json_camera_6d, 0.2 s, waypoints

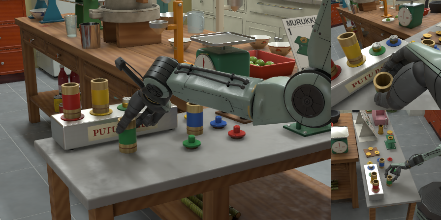R -92 33 1378, -56 66 50, 43 -29 85, 44, tips 19 23 149, 31 85 150, 8 87 150, -13 48 79. Camera 520, -2 -95 -30
{"arm": {"position": [-0.092, 0.033, 1.378], "rotation": [-0.706, -0.697, 0.125, 0.434, -0.285, 0.855], "gripper": 0.044, "thumb": [0.019, 0.023, 0.149], "index": [0.031, 0.085, 0.150], "middle": [0.008, 0.087, 0.150], "ring": [-0.013, 0.048, 0.079]}}

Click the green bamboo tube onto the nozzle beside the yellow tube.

{"arm": {"position": [-0.092, 0.033, 1.378], "rotation": [-0.706, -0.697, 0.126, 0.434, -0.286, 0.854], "gripper": 0.025, "thumb": [0.020, 0.027, 0.149], "index": [0.031, 0.079, 0.150], "middle": [0.008, 0.082, 0.150], "ring": [-0.013, 0.048, 0.079]}}
